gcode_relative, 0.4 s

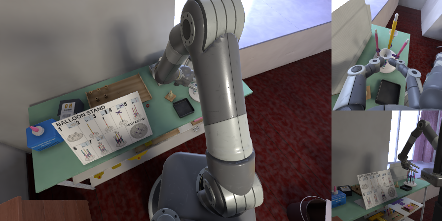R 639 75 229, 54 -56 -63, -69 -72 6, 8, tips 0 -17 176, 30 125 157, 0 15 178, -30 124 157. Camera 5 165 938, 48 6 -87, 12 -99 0

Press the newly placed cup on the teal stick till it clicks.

G91 G1 X23.5 Y-22.1 Z1.0 A-0.1 B-0.3 C0.0 S0.0
M100 (thumb) 0.0 5.8 0.0
M100 (middle) 0.0 -6.0 0.1
